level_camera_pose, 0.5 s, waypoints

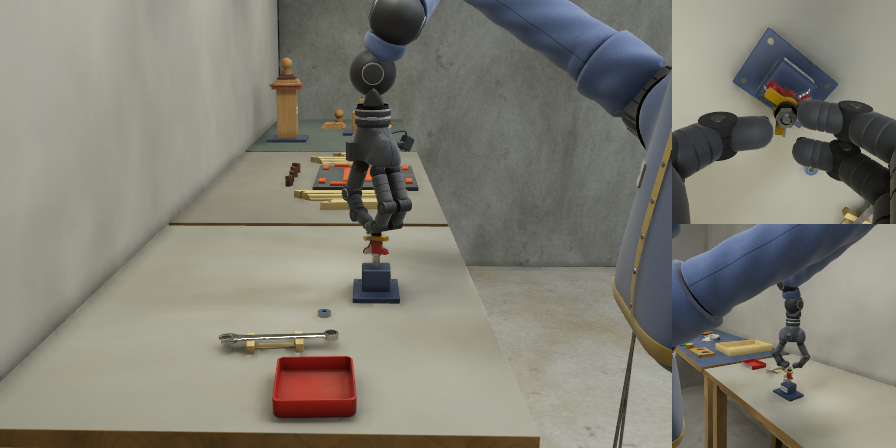R 61 321 1304, 0 100 1, 52 0 -85, 15, tips 0 -19 159, 15 18 160, -15 17 160. Base. Camera 440, 0 23 97, 100 1 0
R515580576500600501552500415015t500500500i500500500m500500500 B500500500

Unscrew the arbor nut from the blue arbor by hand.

R515580578501600501459501409014
